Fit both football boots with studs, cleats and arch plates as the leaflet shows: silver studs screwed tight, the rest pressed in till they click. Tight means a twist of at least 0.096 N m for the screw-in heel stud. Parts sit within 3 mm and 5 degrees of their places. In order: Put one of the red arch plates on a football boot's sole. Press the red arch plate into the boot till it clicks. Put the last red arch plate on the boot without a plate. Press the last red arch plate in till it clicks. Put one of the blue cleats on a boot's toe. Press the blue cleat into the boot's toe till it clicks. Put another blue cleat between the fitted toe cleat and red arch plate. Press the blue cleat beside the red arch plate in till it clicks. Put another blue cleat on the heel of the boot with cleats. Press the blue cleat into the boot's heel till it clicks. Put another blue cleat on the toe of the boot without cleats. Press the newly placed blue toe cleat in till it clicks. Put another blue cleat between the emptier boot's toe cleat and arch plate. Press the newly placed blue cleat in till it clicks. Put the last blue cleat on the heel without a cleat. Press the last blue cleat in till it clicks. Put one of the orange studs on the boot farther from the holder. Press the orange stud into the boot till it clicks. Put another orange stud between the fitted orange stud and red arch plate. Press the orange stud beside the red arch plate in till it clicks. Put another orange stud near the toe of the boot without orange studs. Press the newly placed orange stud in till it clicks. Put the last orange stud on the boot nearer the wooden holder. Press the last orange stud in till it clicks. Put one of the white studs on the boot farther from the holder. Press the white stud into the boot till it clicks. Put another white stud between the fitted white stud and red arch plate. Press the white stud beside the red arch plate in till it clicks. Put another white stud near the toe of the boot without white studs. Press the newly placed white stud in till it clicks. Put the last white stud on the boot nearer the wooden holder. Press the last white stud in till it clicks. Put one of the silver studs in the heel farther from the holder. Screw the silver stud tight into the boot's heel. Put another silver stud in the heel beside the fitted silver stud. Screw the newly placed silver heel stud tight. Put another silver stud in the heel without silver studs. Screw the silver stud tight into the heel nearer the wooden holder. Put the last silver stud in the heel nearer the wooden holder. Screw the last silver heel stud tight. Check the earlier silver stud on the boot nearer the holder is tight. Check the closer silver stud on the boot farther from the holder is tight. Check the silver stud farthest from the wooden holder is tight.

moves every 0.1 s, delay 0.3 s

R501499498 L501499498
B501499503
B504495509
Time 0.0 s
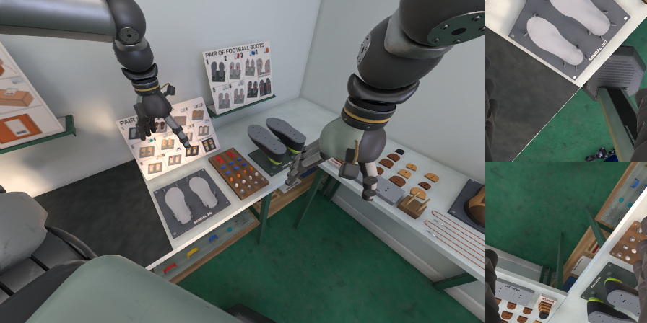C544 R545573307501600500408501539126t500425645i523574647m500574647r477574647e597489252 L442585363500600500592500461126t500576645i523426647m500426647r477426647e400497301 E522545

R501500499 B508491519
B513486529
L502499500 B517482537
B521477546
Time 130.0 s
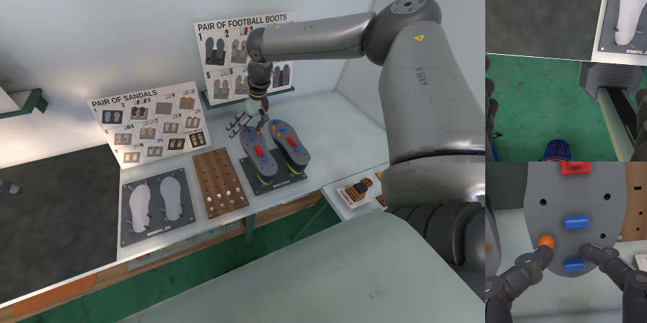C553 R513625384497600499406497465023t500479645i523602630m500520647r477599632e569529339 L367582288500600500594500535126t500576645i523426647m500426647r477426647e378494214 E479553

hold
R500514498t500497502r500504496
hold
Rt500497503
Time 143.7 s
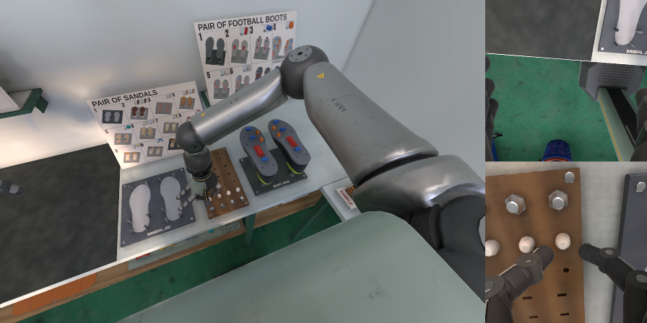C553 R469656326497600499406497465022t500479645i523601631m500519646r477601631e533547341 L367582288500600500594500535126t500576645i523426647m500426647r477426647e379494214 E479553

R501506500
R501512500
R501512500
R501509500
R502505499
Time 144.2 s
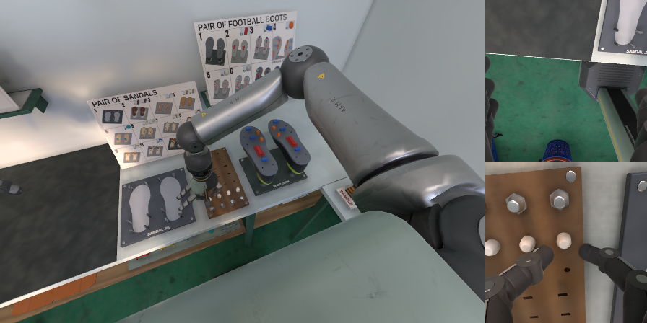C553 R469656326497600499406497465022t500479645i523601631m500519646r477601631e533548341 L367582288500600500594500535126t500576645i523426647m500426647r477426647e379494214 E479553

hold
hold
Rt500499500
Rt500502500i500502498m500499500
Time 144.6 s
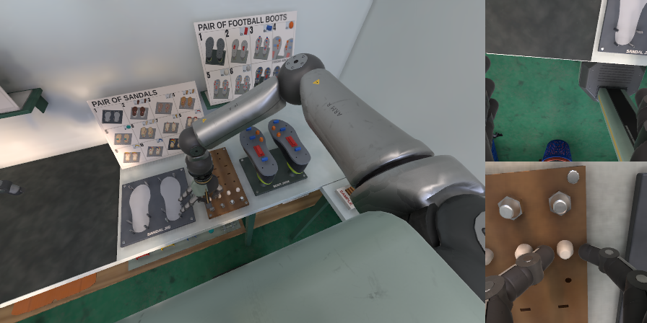C553 R469661326498600499406497465022t500480645i523601631m500519646r477601631e533550340 L367582288500600500594500535126t500576645i523426647m500426647r477426647e379494214 E479553

Rt500505500m500496500
hold
Rt500505500i500502498m500496500
Rt500505500m500496500
Rm500496500
Rt500504498i500502498m500494498r500501499
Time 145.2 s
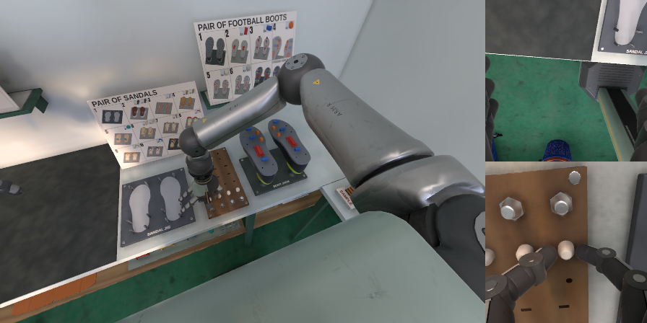C553 R470661326498600500406498465016t500483645i523600631m500516646r477601631e533550341 L367582288500600500594500535126t500576645i523426647m500426647r477426647e378494214 E479553

Rt500509496i500499500m500487494r500499501
R500499499t500505498i500499501m500493497r500498502
R501491499t500506498m500493497r500498502
R501481500i500501499m500493498
R501467500
R502456499r500499501e505472499
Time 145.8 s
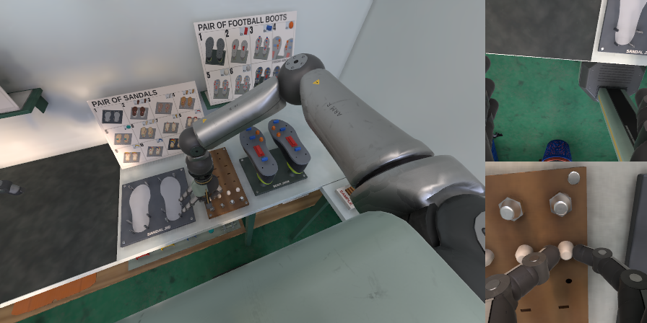C553 R469661326498600499406497465010t500485645i523597634m500513646r477600632e533550340 L367582288500600500594500535126t500576645i523426647m500426647r477426647e379494214 E479553

R503450501i500499501e508466498
R506450503i500497502m500492497e513468498
R513452509i500498502e520471498
R520455517i500499500e526473498
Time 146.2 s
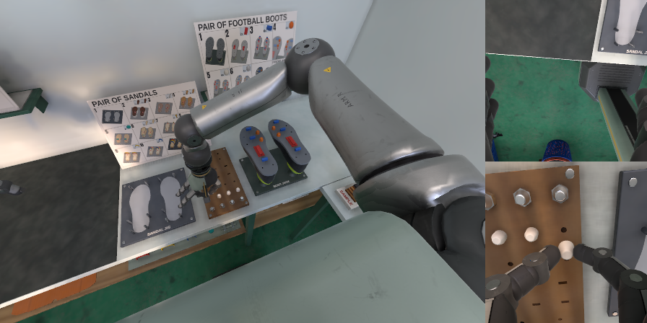C553 R469648326497600500406497465010t500486645i523598633m500514646r477599633e536542341 L367582288500600500594500535126t500576645i523426647m500426647r477426647e378494214 E479553

R528465524i500499501e532479498
R534476529i500499500
R538487533i500498501
R540494535i500499500
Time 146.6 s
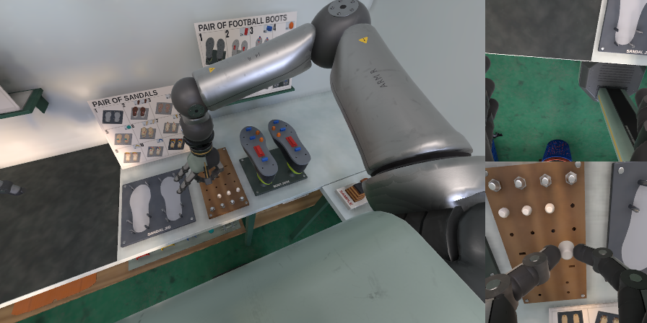C553 R475627330497600500406497466010t500486645i523596635m500514646r477598633e545529340 L367582288500600500594500535126t500576645i523426647m500426647r477426647e379494214 E479553

R540498535i500499501
R539499534e529499496
R540500534
R540499535
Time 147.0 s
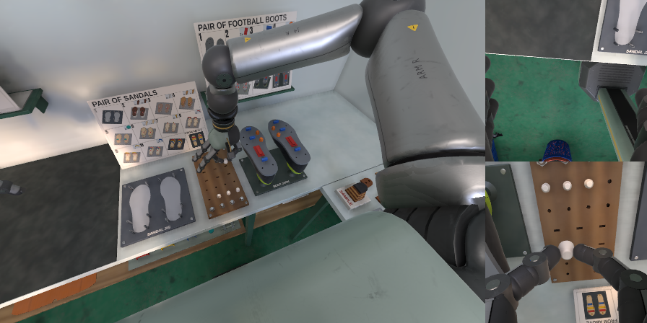C553 R490620345497600499406497466010t500486645i523594636m500514646r477598633e562525339 L367582288500600500594500535126t500576645i523426647m500426647r477426647e378494214 E479553

R540499535
R540499535
R540500534e515500495
R540500534
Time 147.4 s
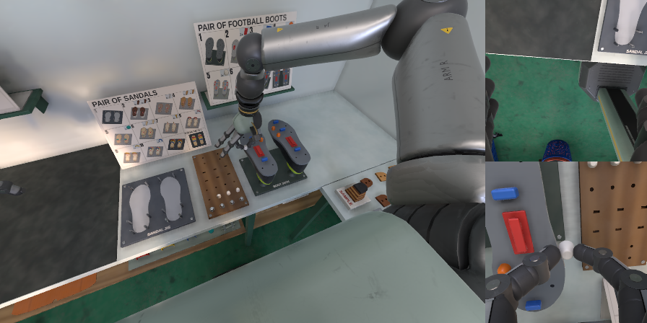C553 R507620360497600499406497466010t500486645i523594637m500514646r477598633e576526337 L367582288500600500594500535126t500576645i523426647m500426647r477426647e378494214 E479553

R540499534
R539499534
R540500534501500499500
R537501532
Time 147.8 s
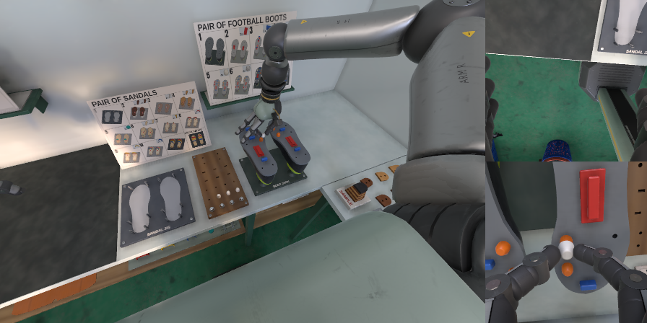C553 R522620373497600498406497466010t500486645i523593637m500514646r477598633e584526334 L366582288500600500594500535126t500576645i523426647m500426647r477426647e378494214 E479553

R533504529e494502503
R527508523
R517510514
R509511507
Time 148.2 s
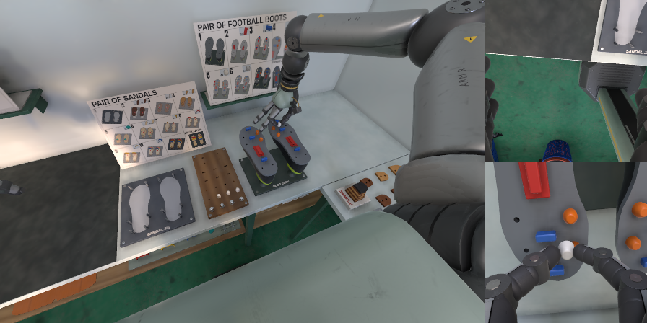C553 R541621390497600498406497466010t500486645i523593637m500514646r477598633e586528334 L366582288500600500594500535126t500576645i523426647m500426647r477426647e378494213 E479553

R504507502
hold
hold
hold
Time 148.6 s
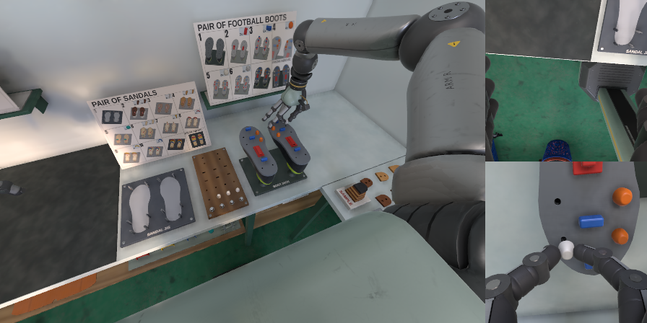C553 R549625397497600498406497466010t500486645i523593637m500514646r477598633e584531335 L366582288500600500594500535126t500576645i523426647m500426647r477426647e378494213 E479553

hold
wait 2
R499499498
hold
hold
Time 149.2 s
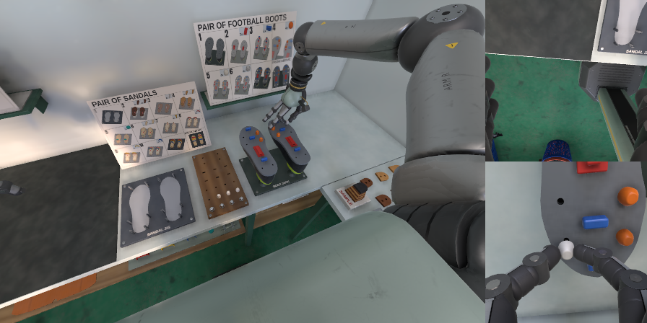C553 R550626398498600499406497466010t500486645i523593637m500514646r477598633e584531335 L366582288500600500594500535126t500576645i523426647m500426647r477426647e378494213 E479553

hold
R501502499
R501505500
R501506500
R501505499
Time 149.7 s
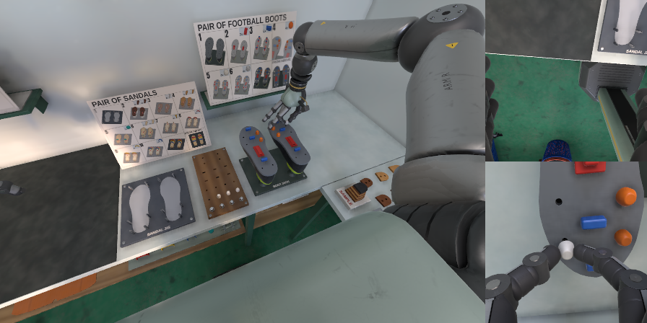C553 R549626398498600499406497466010t500486645i523593637m500514646r477598633e584531335 L366582288500600500594500535126t500576645i523426647m500426647r477426647e378494213 E479553

R501504499
R500503499
hold
hold
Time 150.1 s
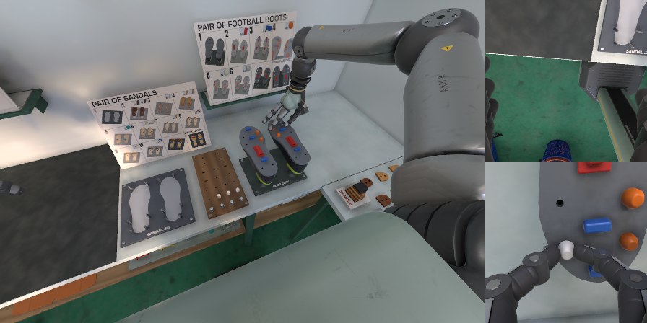C553 R550629398498600499406497466010t500486645i523593637m500514646r477598633e584532335 L366582288500600500594500535126t500576645i523426647m500426647r477426647e378494213 E479553

R501500499t500503499m500493498
Rt500501499m500498499
Rt500499500m500501500
hold
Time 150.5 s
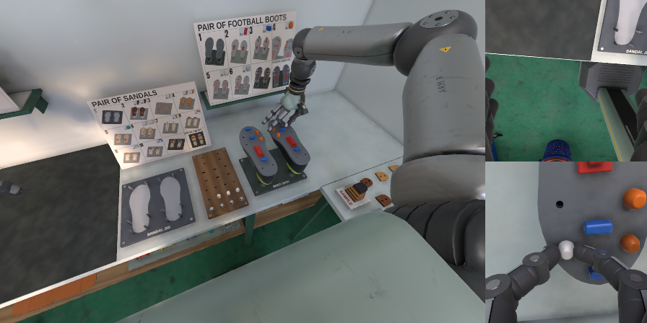C553 R550629398498600499406497466010t500486645i523593637m500514646r477598633e584533336 L366582288500600500594500535126t500576645i523426647m500426647r477426647e378494214 E479553

Rt500499500m500501500
Rt500499500m500501500
Rt500496500m500503500
Rt500495500m500504500
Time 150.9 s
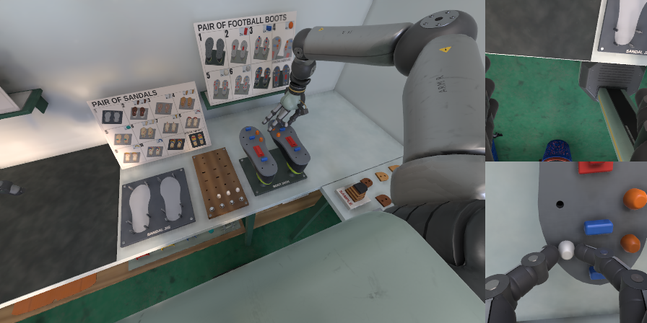C553 R550629398498600499406497466013t500485645i523593637m500515646r477598633e584533336 L366582288500600500594500535126t500576645i523426647m500426647r477426647e378494214 E479553

Rt500496500i500501500
Ri500505496m500502500r500502498
R500498498i500506495r500503497
R499493498t500499500i500507494r500504497
R498488498i500506494
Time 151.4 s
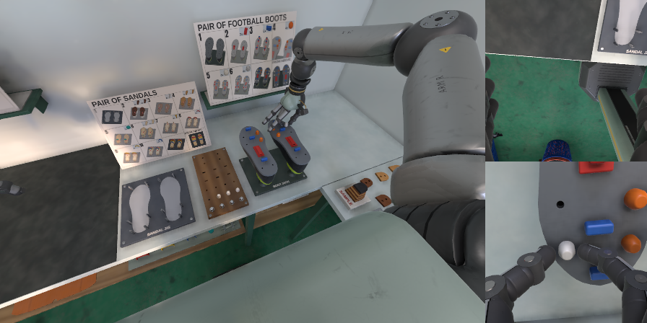C553 R550630398498600499406497466021t500481645i523594636m500519646r477598633e584533336 L366582288500600500594500535126t500576645i523426647m500426647r477426647e378494213 E479553

R493488496i500507494
R487491494i500504496r500502498
R488496494
R493500496r500501499
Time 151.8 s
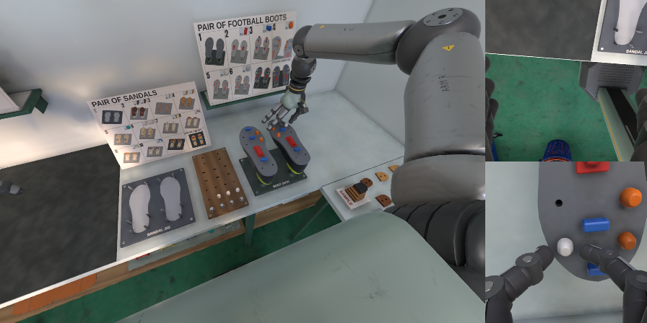C553 R549627398498600499406497466022t500479645i523599633m500519646r477600631e584532335 L366582288500600500594500535126t500576645i523426647m500426647r477426647e378494213 E479553

R497505497
R499509498
R501511499
R501514499
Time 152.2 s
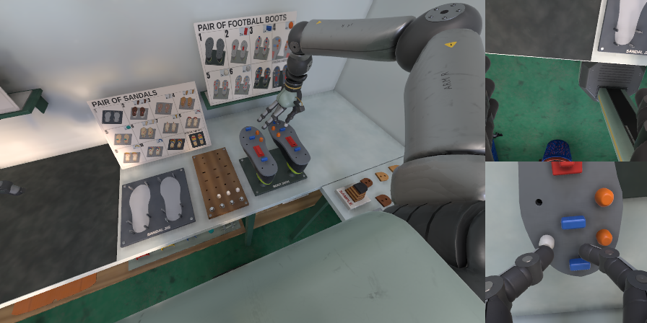C553 R545625396498600499406497466023t500479645i523602629m500519646r477602630e583531336 L367582288500600500594500535126t500576645i523426647m500426647r477426647e378494214 E479553

R500514499t500498502
Rt500497502
Rt500496503
hold
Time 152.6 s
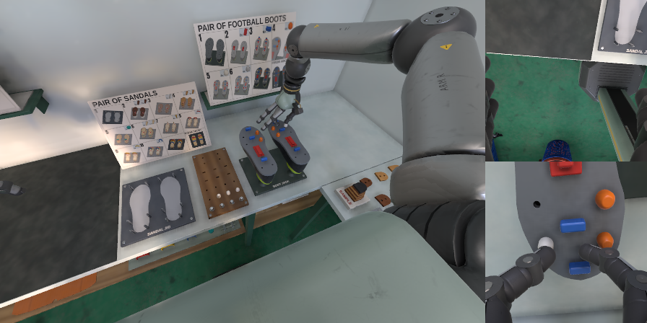C553 R545627397498600500406499466021t500481643i523602629m500519646r477602629e583532337 L366582288500600500594500535126t500576645i523426647m500426647r477426647e378495215 E479553

R500512498t500496504
R500504498t500495504
R499496497
R492488490t500496503
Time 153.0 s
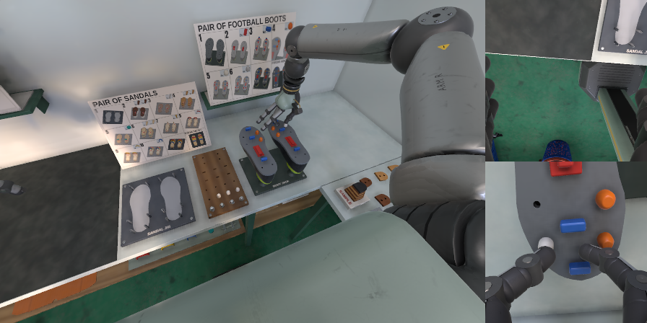C553 R545627397499600500406499466021t500481643i523602629m500519646r477602629e582532338 L366582288500600500594500535126t500576645i523426647m500426647r477426647e378495215 E479553

R483481481t500498501e504487495
R474483470t500502499
R467491463t500503498
R465497462
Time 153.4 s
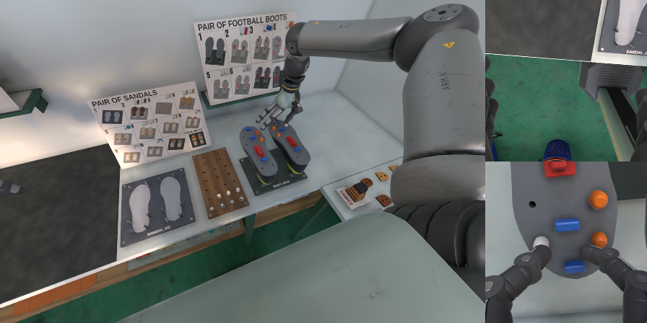C553 R543625394498600499406498466025t500476647i523602629m500519646r477602629e583530335 L366582288500600500594500535126t500576645i523426647m500426647r477426647e378494213 E479553

R464499462
R464500463e488496503
R464500463
R465499462
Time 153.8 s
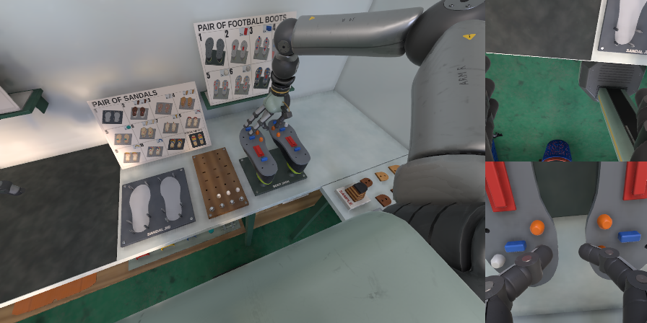C553 R529620381498600500406498466023t500478645i523602629m500519646r477602629e584527335 L367582288500600500594500535126t500576645i523426647m500426647r477426647e378494214 E479553

R464499461
R464500462
R465500462e473497505
R465500462499499501500e471495504
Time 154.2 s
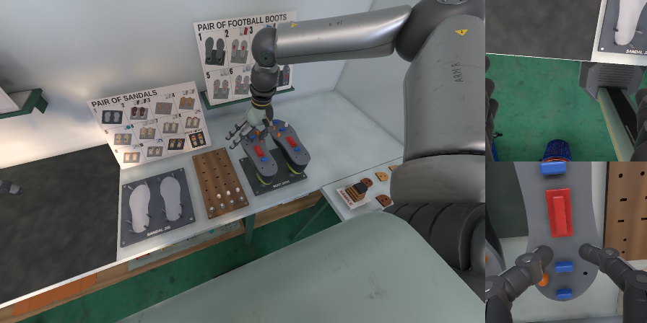C553 R513620364498600500406498466023t500479645i523602629m500519646r477602629e579526336 L367582288500600500594500535126t500576645i523426647m500426647r477426647e378494214 E479553

R465502463
R466509463
R469517466
R473527471
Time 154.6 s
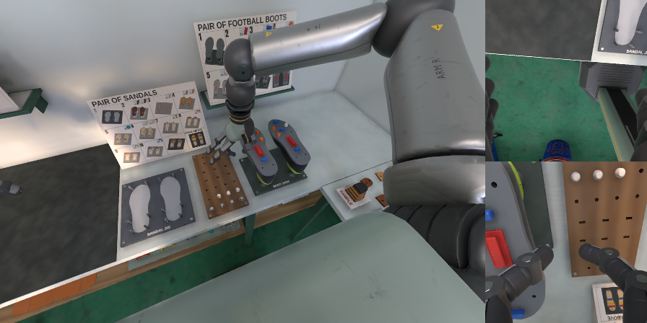C553 R497620348498600500406498465023t500479645i523602629m500519646r477602629e568525338 L367582288500600500594500535126t500576645i523426647m500426647r477426647e378494214 E479553

R479537477
R487545485e475527504
R494547491e481528503
R499541497
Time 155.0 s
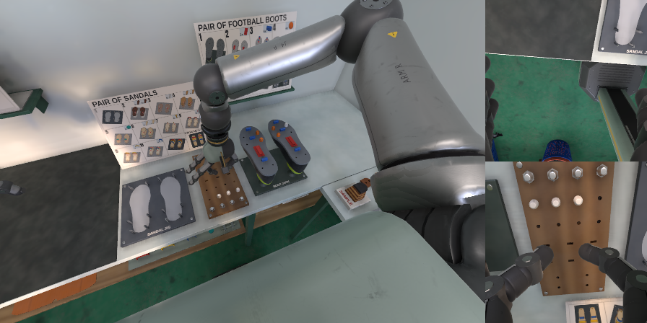C553 R484626335498600499406498465023t500479645i523602629m500519646r477602629e553529341 L367582288500600500594500535126t500576645i523426647m500426647r477426647e378494214 E479553

R501535499
R501527499
R501518499
R501508499
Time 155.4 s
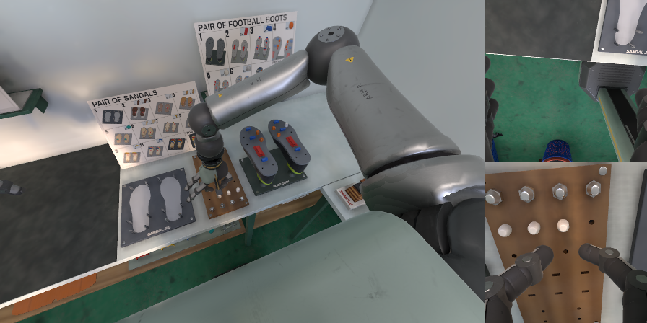C553 R479645329498600499406498465023t500479645i523602629m500519646r477602629e544541342 L367582288500600500594500535126t500576645i523426647m500426647r477426647e379494214 E479553

R502502499500500500500
hold
R501499500
R501500500
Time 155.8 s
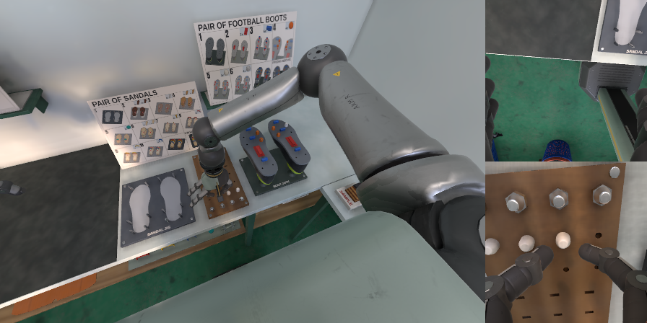C553 R478656329498600499406497465023t500479645i523602629m500519646r477602629e543547342 L367582288500600500594500535126t500576645i523426647m500426647r477426647e378494214 E479553

R501505500
R502511500
R502511500
R502509499
R501505499
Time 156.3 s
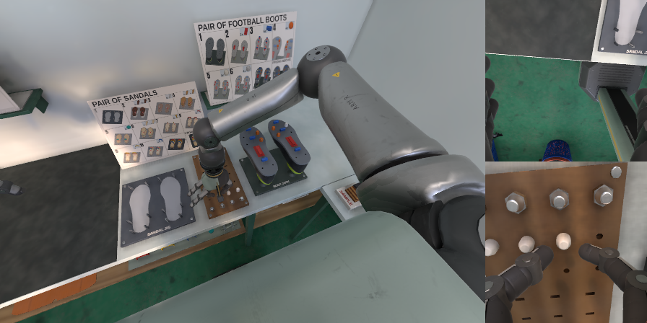C553 R478657329498600499406498465023t500479645i523602629m500519646r477602629e543548342 L367582288500600500594500535126t500576645i523426647m500426647r477426647e378494214 E479553

hold
hold
hold
Rt500502500m500499500
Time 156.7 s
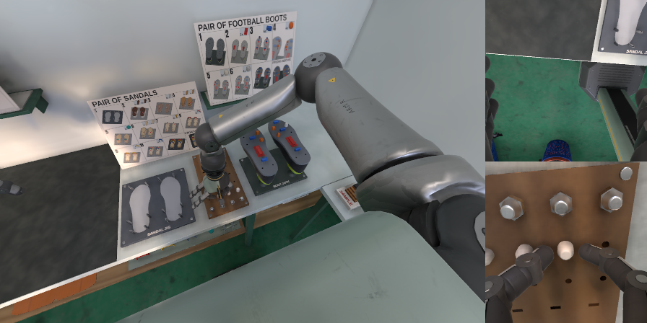C553 R479661329498600499406498465023t500479645i523602629m500519646r477602629e542551342 L367582288500600500594500535126t500576645i523426647m500426647r477426647e378494214 E479553

Rt500505500m500495500
hold
Rt500505500m500495500
Rt500505500m500495500
Rt500505500
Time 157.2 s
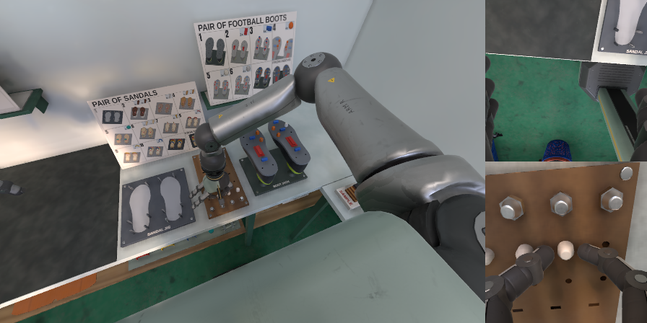C553 R479661329498600499406498465019t500480645i523602629m500517647r477602629e542551342 L367582288500600500594500535126t500576645i523426647m500426647r477426647e378494214 E479553

Rt500505498i500499501m500493497r500499501
Rt500513494i500496503m500480490r500495504
R501499499t500519491i500494505m500472484r500494505
R501492499t500514494i500494505m500479490r500494505e501493500 Le500500504
R501481500i500494505m500481491r500494505e502485500
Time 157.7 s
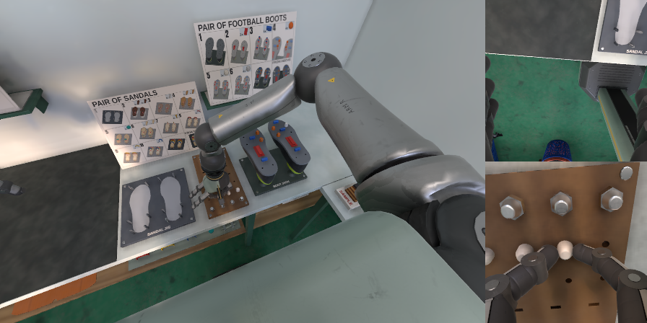C553 R479661330498600499406498465011t500484645i523602629m500513646r477602630e542551342 L367582288500600500594500535126t500576645i523426647m500426647r477426647e378494214 E479553

R501467500i500494505r500494505
R501457499i500493505r500493505
R503451500i500493504r500495503
R506449503i500493504r500498501
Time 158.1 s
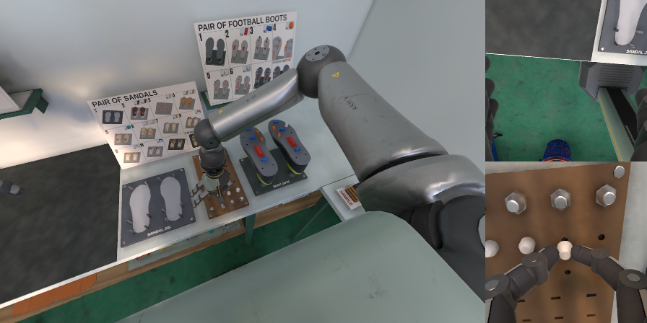C553 R479658329498600499406498465009t500485644i523596634m500511645r477596635e543548342 L367582288500600500594500535126t500576645i523426647m500426647r477426647e378494214 E479553

R513451509i500493504r500498501e521469496
R521456515i500494503r500496502e525470494
R528466520
R535475526r500496502
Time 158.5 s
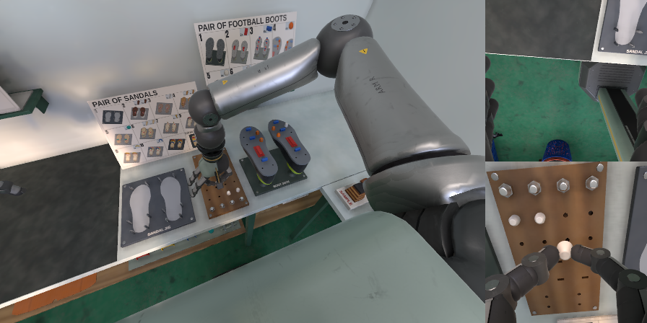C553 R480635331497600499406497465009t500485644i523587640m500511645r477589639e548536342 L367582288500600500594500535126t500576645i523426647m500426647r477426647e378495214 E479553

R540486530i500499501r500496502
R541494532
R542498532e534500493
R542499532e533500492
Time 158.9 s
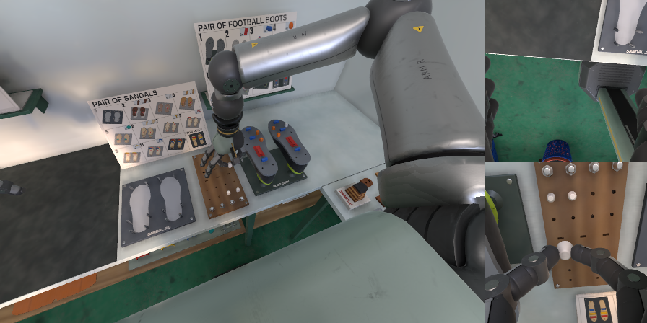C553 R493621341497600499406497465009t500485644i523582643m500511645r477585642e563526339 L367582288500600500594500535126t500576645i523426647m500426647r477426647e378494214 E479553

R542499532e530502492
R542500531e525504493
R541500531e522504493
R542500532e519503493
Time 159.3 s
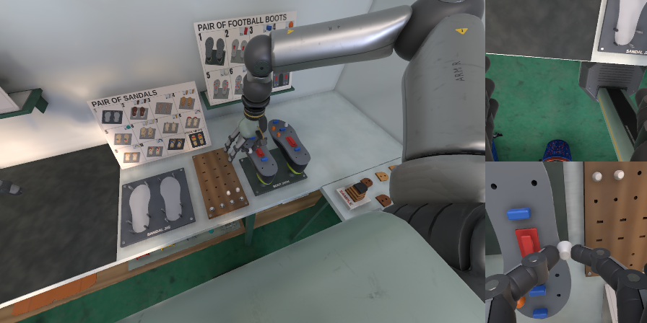C553 R511620355497600498406497465009t500485644i523582643m500511645r477583643e579526336 L366582288500600500594500535126t500576645i523426647m500426647r477426647e378495214 E479553

R542499532
R542499532501501500500
R540500531
R539501529
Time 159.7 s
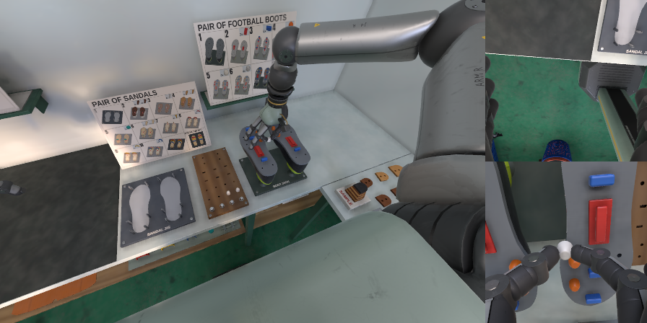C553 R529620369497600498406497465009t500485644i523582643m500511645r477583643e590527332 L366582288500600500594500535126t500576645i523426647m500426647r477426647e378494214 E479553

R535504525501500499500
R527508520e498503502
R518511513e496502503
R508510506
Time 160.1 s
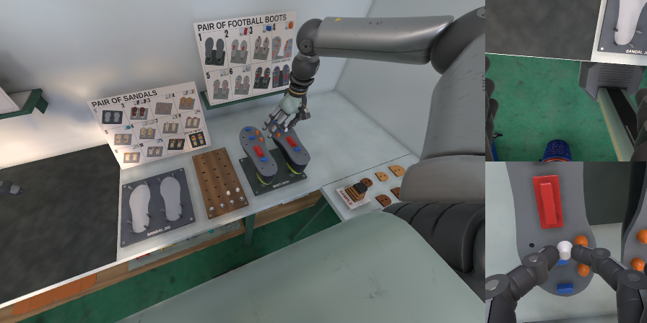C553 R547621383497600498406496466009t500485644i523582644m500511645r477583643e595530330 L366582288500600500594500535126t500576645i523426647m500426647r477426647e378494214 E479553

R503506502
hold
R500499499
hold
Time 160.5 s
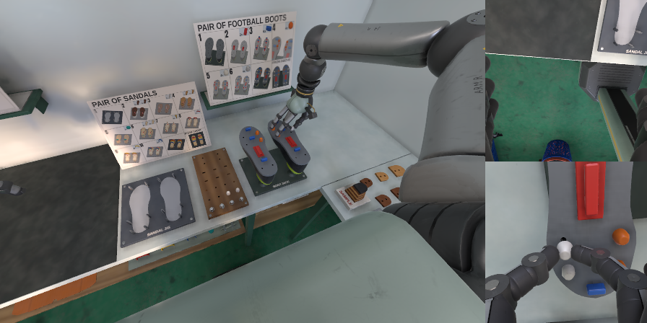C553 R553626388497600499406497465009t500485644i523581644m500511645r477583643e595531330 L366582288500600500594500535126t500576645i523426647m500426647r477426647e378495214 E479553

R500500499
R500502499
R500504499
R500505499
R500505499
